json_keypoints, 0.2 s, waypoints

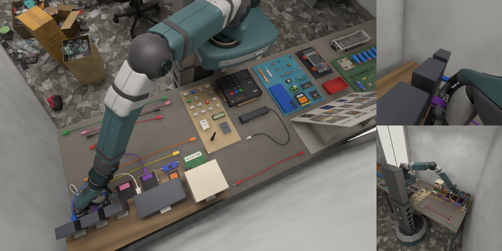R 415 -649 910, 43 -6 -90, -4 -100 5, 7, tips 15 31 107, 18 62 109, 6 46 62. Base. Camera 519 -356 1690, -33 18 -93, 40 92 3
{"arm": {"points": [363.9, -641.9, 1017.9, 415.7, -635.2, 909.0, 414.7, -662.6, 910.3], "thumb": [15.5, 31.3, 106.6], "index": [17.8, 62.0, 109.1], "middle": [6.4, 45.6, 62.3]}, "base": [0.0, 0.0, 0.000]}

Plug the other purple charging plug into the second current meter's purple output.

{"arm": {"points": [346.5, -641.0, 1038.7, 398.7, -631.9, 929.7, 396.8, -665.8, 931.2], "thumb": [16.5, 27.3, 106.6], "index": [17.8, 67.5, 108.1], "middle": [6.4, 43.6, 69.3]}}
